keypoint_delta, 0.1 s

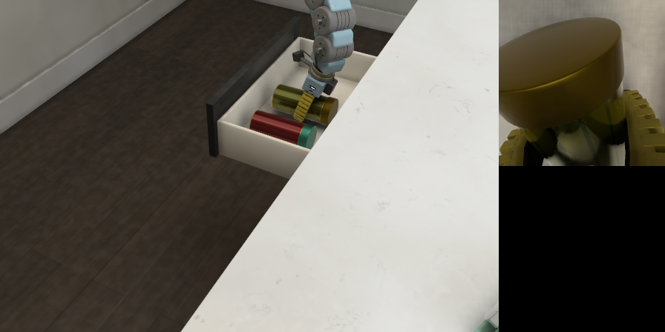R 151 943 1288, -25 96 13, -47 0 -88, 68. Base. Camera 1677, 0 67 74, 100 0 0

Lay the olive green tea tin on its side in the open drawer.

R500503500509500518491500482 B500500500
